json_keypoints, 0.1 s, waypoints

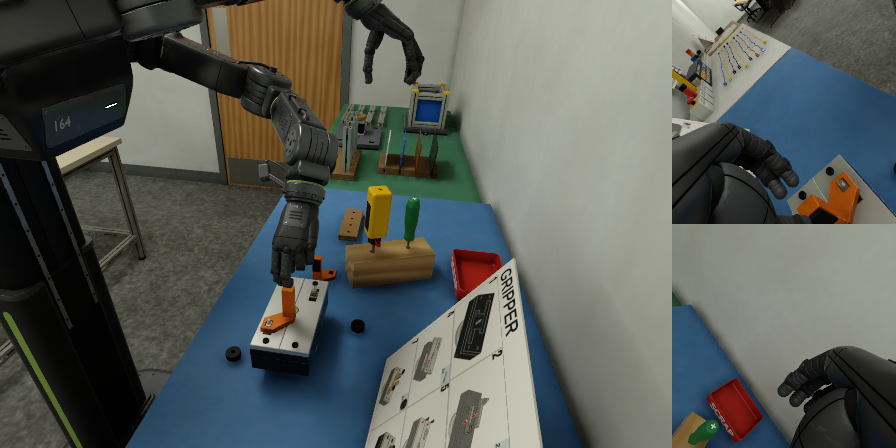R 623 142 441, 2 -1 -100, 96 29 1, 58, tips 12 4 105, 18 74 106, 3 75 106, -11 75 102, -23 77 91. L 501 -115 180, -1 -1 -100, 2 100 -1, 22, tips 13 -23 105, 20 -57 105, 5 -56 106, -8 -35 47, -19 -35 43. Base. Camera 646 -591 570, -13 85 -51, 99 16 3
{"right": {"points": [621.5, 142.4, 560.6, 586.0, 130.2, 440.1, 660.8, 152.9, 441.1], "thumb": [12.4, 3.8, 104.6], "index": [17.9, 74.5, 105.8], "middle": [3.3, 74.8, 105.6], "ring": [-11.1, 75.2, 101.7], "little": [-23.3, 76.7, 91.1]}, "left": {"points": [501.9, -113.6, 299.9, 501.2, -94.2, 179.7, 500.4, -135.6, 180.1], "thumb": [12.9, -22.5, 104.8], "index": [19.9, -56.9, 105.1], "middle": [5.0, -56.4, 105.7], "ring": [-8.3, -34.9, 47.4], "little": [-18.6, -35.3, 43.0]}, "base": [0.0, 0.0, 0.000]}

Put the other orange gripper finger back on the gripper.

{"right": {"points": [621.4, 143.3, 560.5, 586.0, 130.2, 440.0, 661.0, 153.4, 441.0], "thumb": [12.4, 3.9, 104.6], "index": [17.9, 74.6, 105.8], "middle": [3.3, 74.6, 105.5], "ring": [-11.0, 75.0, 101.7], "little": [-23.0, 75.1, 91.1]}, "left": {"points": [502.6, -90.2, 309.7, 501.4, -67.2, 189.5, 500.5, -115.7, 190.0], "thumb": [13.0, -18.4, 104.8], "index": [19.9, -59.8, 105.1], "middle": [5.0, -60.1, 105.6], "ring": [-8.3, -34.0, 51.5], "little": [-18.0, -34.3, 45.1]}, "base": [0.3, 0.2, 0.001]}
